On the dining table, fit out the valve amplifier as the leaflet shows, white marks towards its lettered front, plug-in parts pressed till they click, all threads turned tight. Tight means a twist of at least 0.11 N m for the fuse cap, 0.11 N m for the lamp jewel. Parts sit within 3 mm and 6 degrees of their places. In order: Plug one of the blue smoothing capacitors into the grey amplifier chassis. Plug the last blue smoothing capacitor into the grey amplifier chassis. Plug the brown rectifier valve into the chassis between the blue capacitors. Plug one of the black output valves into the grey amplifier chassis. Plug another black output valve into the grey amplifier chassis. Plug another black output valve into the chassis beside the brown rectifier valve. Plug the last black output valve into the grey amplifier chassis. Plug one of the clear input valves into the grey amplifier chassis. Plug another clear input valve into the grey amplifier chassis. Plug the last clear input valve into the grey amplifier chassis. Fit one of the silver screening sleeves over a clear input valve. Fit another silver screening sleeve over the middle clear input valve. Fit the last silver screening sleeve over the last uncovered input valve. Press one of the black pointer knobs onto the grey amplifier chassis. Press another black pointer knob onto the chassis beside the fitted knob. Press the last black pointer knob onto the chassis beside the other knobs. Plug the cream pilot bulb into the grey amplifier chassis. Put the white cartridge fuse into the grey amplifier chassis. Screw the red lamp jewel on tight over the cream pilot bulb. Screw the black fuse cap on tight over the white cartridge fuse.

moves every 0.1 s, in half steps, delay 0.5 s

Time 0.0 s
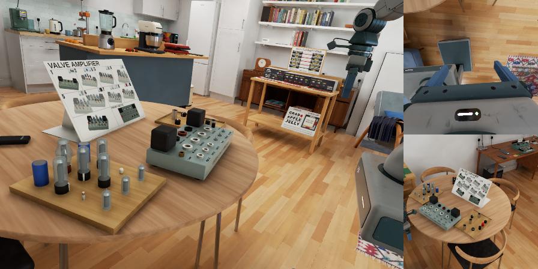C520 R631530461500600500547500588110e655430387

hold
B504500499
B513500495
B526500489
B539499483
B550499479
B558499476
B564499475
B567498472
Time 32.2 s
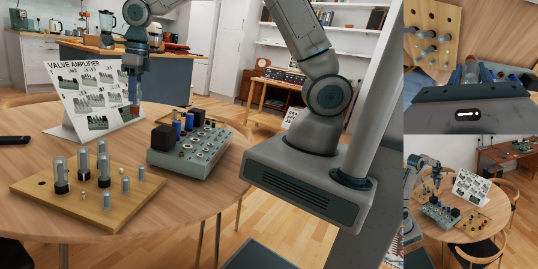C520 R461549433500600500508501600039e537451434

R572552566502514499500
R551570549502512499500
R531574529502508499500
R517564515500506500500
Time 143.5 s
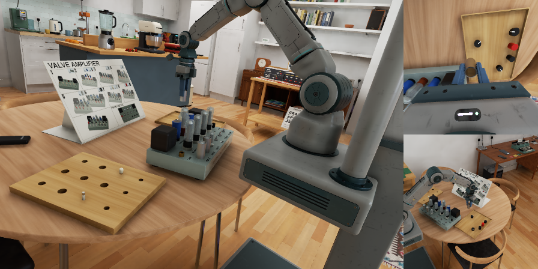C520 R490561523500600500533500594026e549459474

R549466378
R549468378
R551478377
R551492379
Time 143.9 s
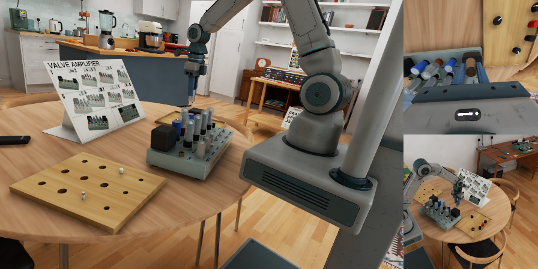C520 R500554498500600500533500594026e559444457

R545520392
R535546412
R521562443
R512562470
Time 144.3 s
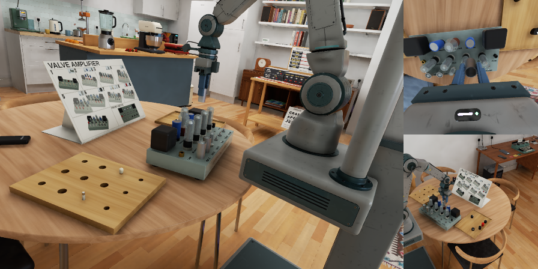C520 R511548473500600500533500594026e572435441

R506548488
R502532496
R499514498
hold
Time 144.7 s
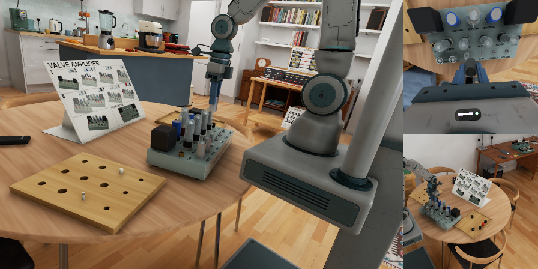C520 R520551450500600500533500594026e580432431

hold
hold
hold
hold
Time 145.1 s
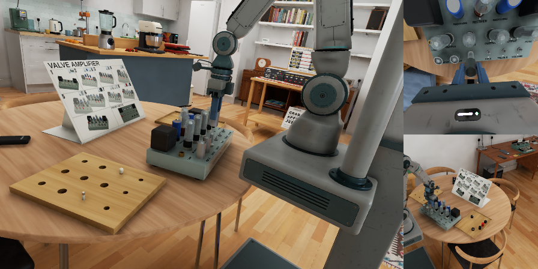C520 R521561446500600500533500594026e574433434

hold
R501508502502500499500
R500514503
R500520503502500499500
R501520502
R502520499
R502520499
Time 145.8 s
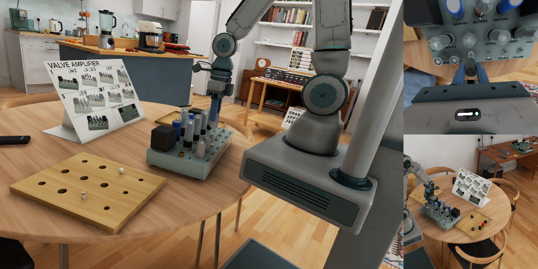C520 R521562446500600500533500594026e573434435

R500526500
R500532500
R500536500
R502534499
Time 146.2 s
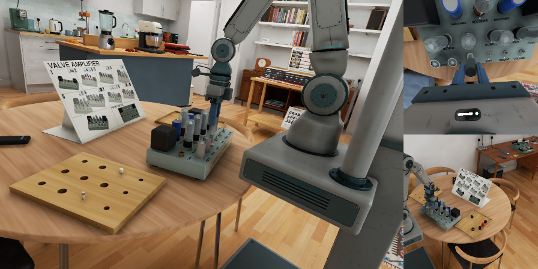C520 R521566447501600501533499594026e570435436

R500526500
R500520500
R500514500
R500512500
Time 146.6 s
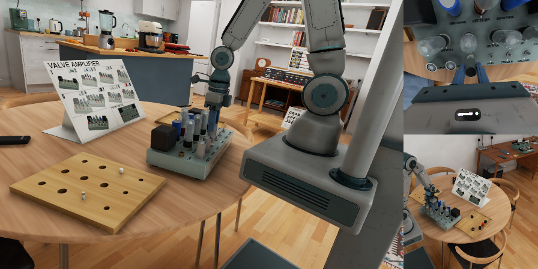C520 R521572447501600501533499594026e565436438

R500512500
R501510502
R500506500
hold
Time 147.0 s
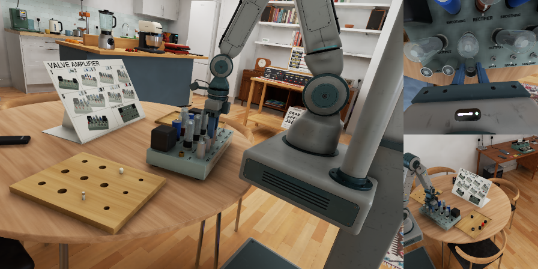C520 R521577447501600501533499594026e559439440

hold
hold
R501502502
R501508502
